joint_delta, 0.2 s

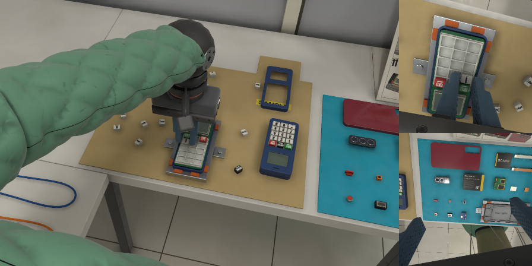R joints 92 20 -70 113 -80 108 -85, 593 82 1110, 0 0 -100, 0 -100 0, 110. L joints -34 107 17 119 93 -68 -161, 598 520 847, 0 0 -100, 30 96 0, 17. Torso joints 580. Base. Camera 98 547 1458, 64 -7 -77, -8 -100 2

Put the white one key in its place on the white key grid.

L508496498502500493499500 B500500500
